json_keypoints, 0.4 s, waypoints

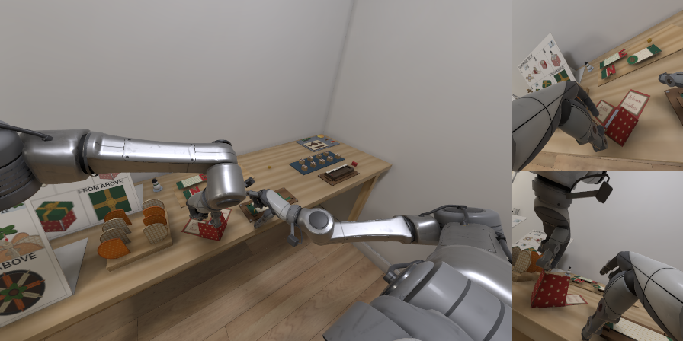R 500 -229 69, 58 49 -65, 72 5 69, 74, tips 9 -10 133, 16 112 134, 7 47 80, -11 44 71. L 512 -96 82, 2 2 -100, -91 -41 -3, 9, tips 17 -32 122, 18 -69 124, 7 -47 80, -11 -44 71. Base. Camera 131 -47 513, 72 -41 -56, -50 -87 0
{"right": {"points": [430.3, -288.7, 146.9, 466.5, -231.9, 37.1, 534.0, -227.1, 101.6], "thumb": [8.8, -9.9, 133.1], "index": [16.1, 112.4, 133.9], "middle": [7.1, 47.2, 79.9], "ring": [-11.0, 43.5, 71.1]}, "left": {"points": [508.9, -98.6, 201.6, 498.1, -101.9, 81.2, 524.9, -89.8, 82.1], "thumb": [16.7, -32.3, 122.3], "index": [18.2, -69.2, 123.9], "middle": [6.6, -46.7, 79.9], "ring": [-10.8, -43.8, 71.0]}, "base": [0.0, 0.0, 0.000]}

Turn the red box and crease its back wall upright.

{"right": {"points": [430.1, -288.9, 147.0, 466.1, -232.0, 37.2, 533.8, -227.2, 101.8], "thumb": [8.6, -10.2, 132.3]}, "left": {"points": [502.0, -114.0, 201.1, 497.0, -121.1, 80.5, 514.7, -97.2, 82.1], "thumb": [16.3, -32.3, 122.2], "index": [18.2, -68.7, 123.9], "middle": [6.6, -46.9, 80.2], "ring": [-10.7, -43.5, 70.6]}, "base": [0.0, -0.1, 0.000]}
